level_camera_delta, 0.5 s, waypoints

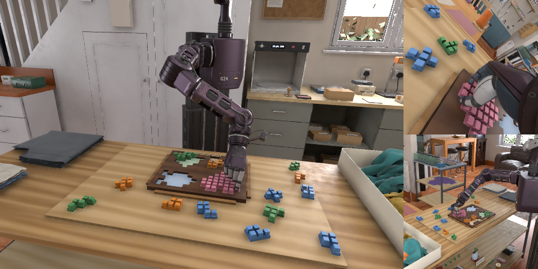R 124 404 628, -2 100 1, -19 0 -98, 23, tips 12 14 104, 12 62 105, 6 38 53, -9 36 47, -18 35 43. Base. Camera 444, 1 36 93, 100 -3 0

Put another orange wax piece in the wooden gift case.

R470468487510473504530t500480500i500523500m500499508r500499506l500499504 B500500500
